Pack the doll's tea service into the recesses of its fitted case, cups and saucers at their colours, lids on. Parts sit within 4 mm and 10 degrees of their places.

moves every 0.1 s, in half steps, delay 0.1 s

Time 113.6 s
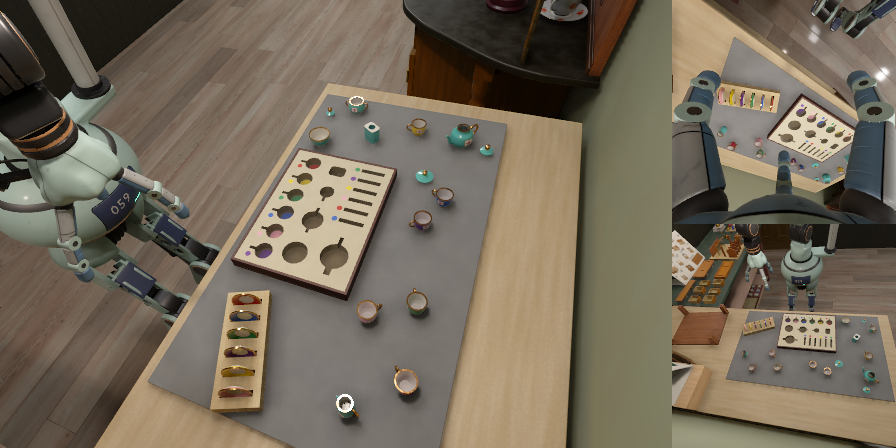C553 R416605331500600499531501595142t500418647i571541647m429541647e362507390

hold
B505499499
B516498497
B531495493
B544493490
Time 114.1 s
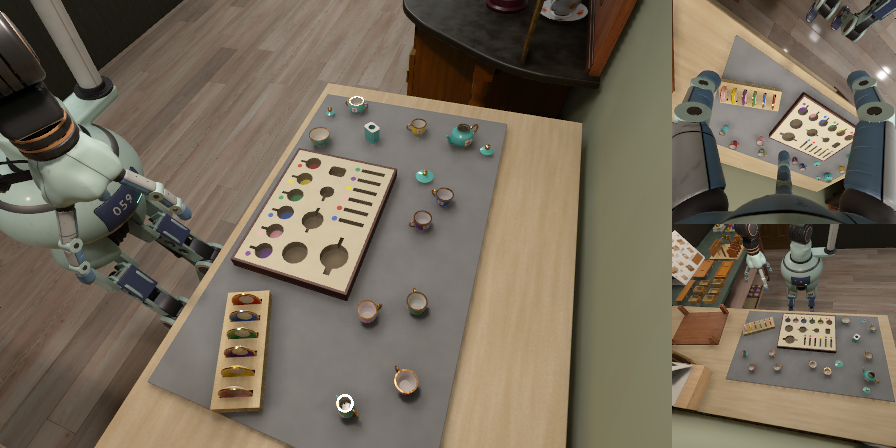C553 R418605329501600499532501595142t500418647i571541647m429541647e365507389

B553492489
B556492488
B553492489
B544493491
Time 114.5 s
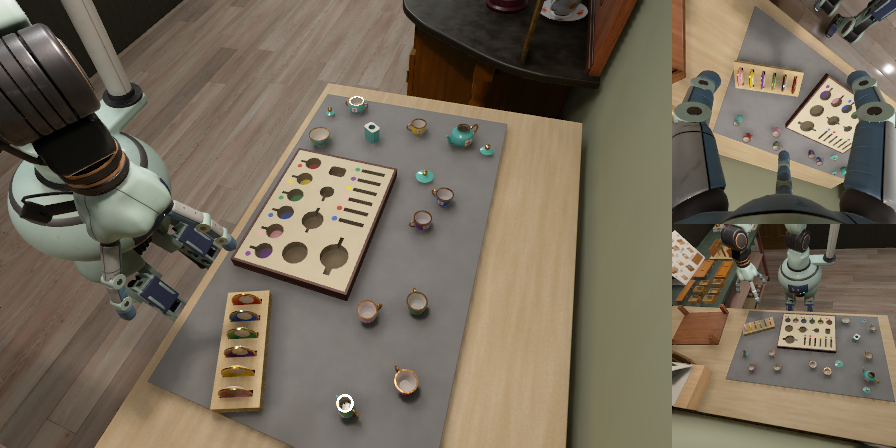C553 R437605316500600499535501594142t500418647i571541647m429541647e384507378

B532495493
B516497496
hold
hold
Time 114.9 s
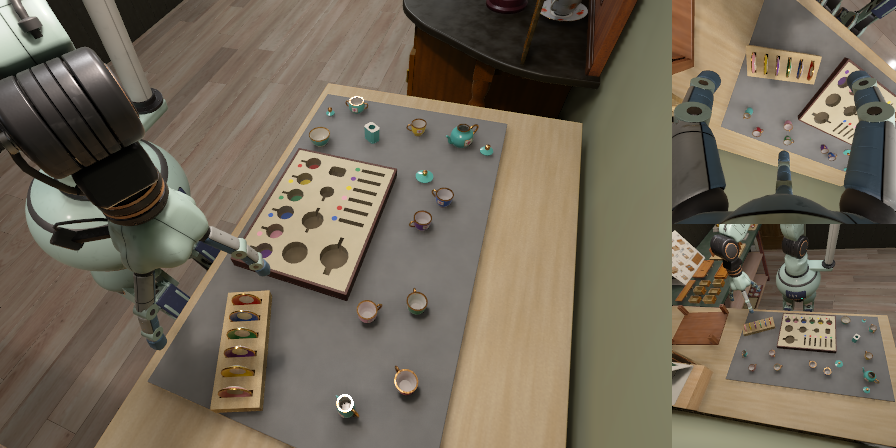C553 R447605308500600499536501593142t500418647i571541647m429541647e396507371

hold
hold
hold
hold
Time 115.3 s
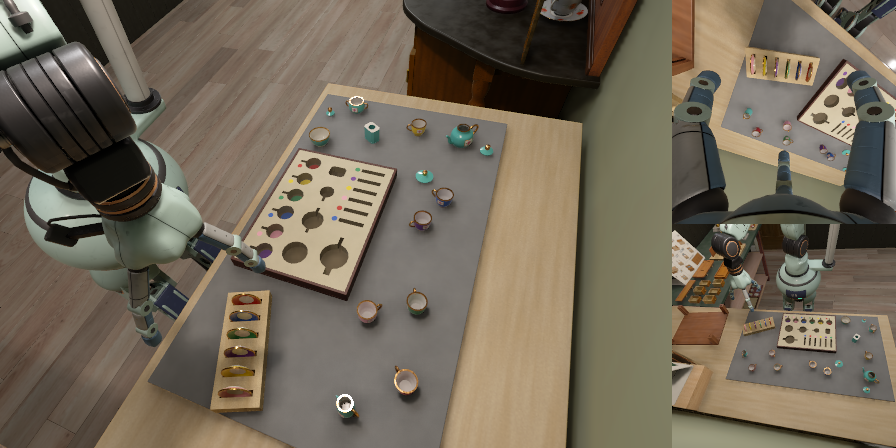C553 R446605309500600499536501593142t500418647i571541647m429541647e396507371

hold
R504506496t500507500i494497500m506497500
R515516491500502500500t500512500i490494500m510494500
R536532479500504500500t500511500i490494500m510494500
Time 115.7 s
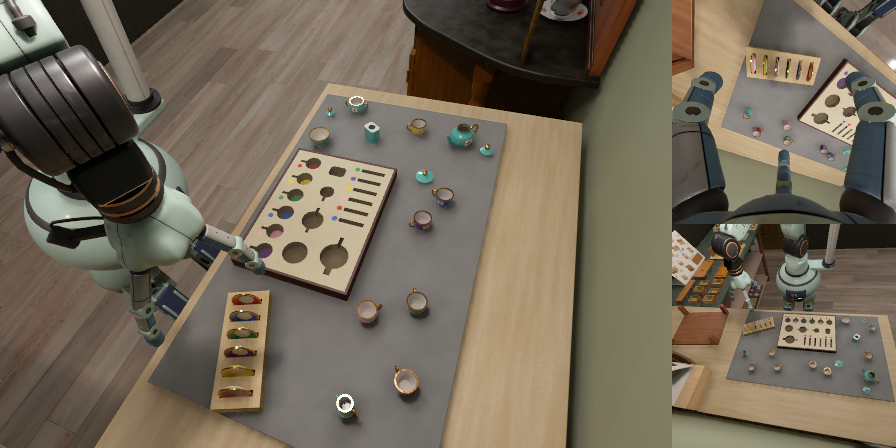C553 R446606308500600499537501593138t500423647i567539647m433539647e396507370

R557550465500506500500t500509499i491495499m509495499
R579566453500508500500t500506500i491495500m509495500
R591576444500512500500t500505500i490495500m510495500
R598582440500512500500t500505500i490494500m510494500
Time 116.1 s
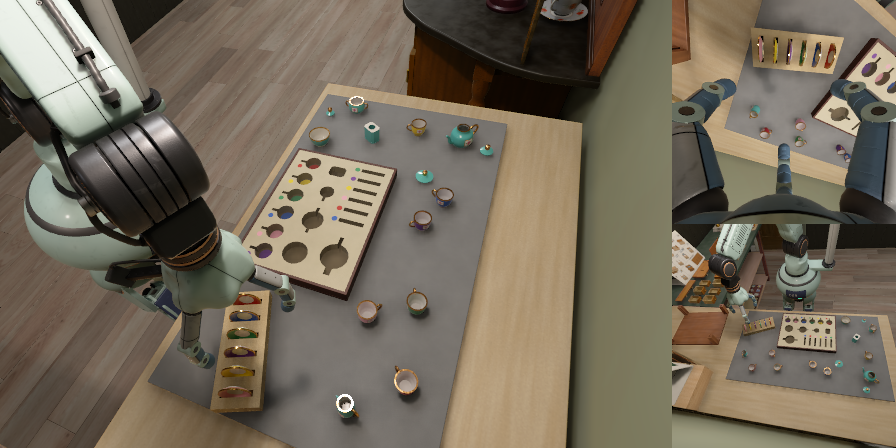C553 R460617300500600500541501591111t500435647i554531647m446531647e407514360

R600588441500512498500t500507500i490494500m510494500
R596588442498512498500t500508500i490494500m510494500
R589584448498510498500t500508500i490494500m510494500
R568576460498508498500t500508500i490494500m510494500
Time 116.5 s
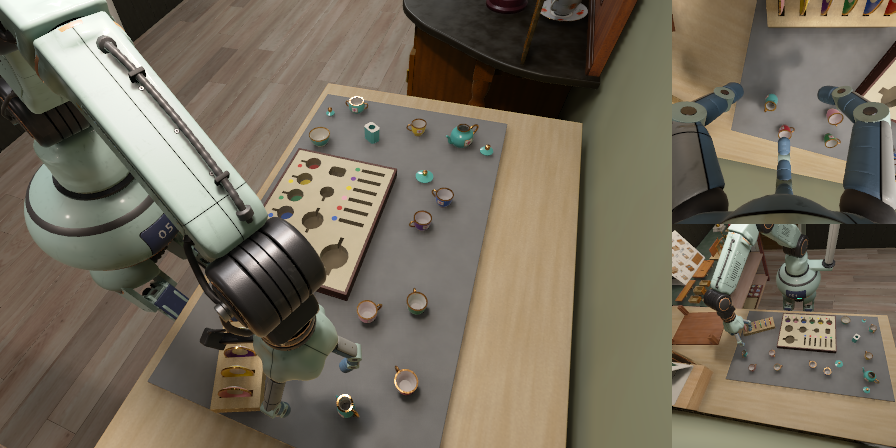C553 R478633289499600500548500587090t500442647i544525647m456525647e424533344

R543562474t500509500i490494500m510494500
R523544486498502498500t500508500i489494500m511494500
R509528495t500511500i489494500m511494500
R502514500t500512500i495497500m505497500
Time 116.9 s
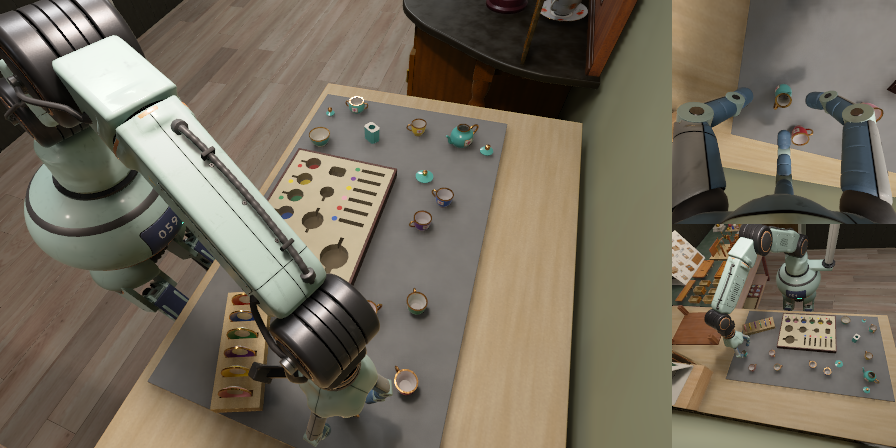C553 R489647283499600500552500586064t500453647i531518647m469518647e433548337

Rt500512500i495497500m505497500
R500500500t500513500
Rt500504499i493496498m507496498
Rt500513495i481489491m519489491
